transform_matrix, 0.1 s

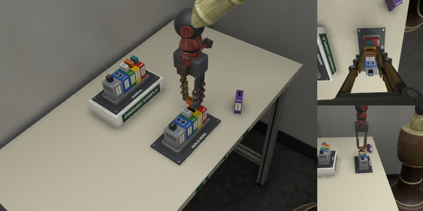R 628 168 1017, 0 -1 -100, -99 17 0, 33. Camera 245 895 1842, 40 -57 -72, -86 -50 -8
matrix: -0.166 -0.986 0.002 0.628 -0.986 0.166 -0.006 0.168 0.006 -0.003 -1.000 1.017; gripper: 0.033

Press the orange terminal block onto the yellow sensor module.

matrix: -0.174 -0.985 0.005 0.629 -0.985 0.174 0.000 0.172 -0.001 -0.004 -1.000 1.002; gripper: 0.025
